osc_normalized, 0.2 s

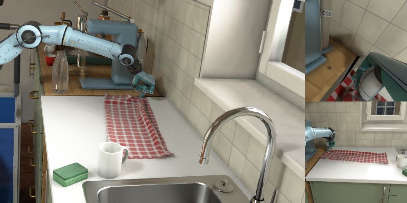R 339 861 18, -17 -3 -99, -18 98 0, 0, tips 25 52 96, 20 57 148, 7 52 88, -12 48 79, -26 46 71. Camera 2249 284 711, -89 30 -34, 28 95 11

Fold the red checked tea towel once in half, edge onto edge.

[0.000, 0.000, 0.000, 0.000, 0.000, 0.000, 1.00, 0.000, 0.000, 0.000, 0.000, 0.000, 0.000, 0.000, 0.000, 0.000, 0.000, 0.000, 0.000, 0.000, 0.000, 0.000]
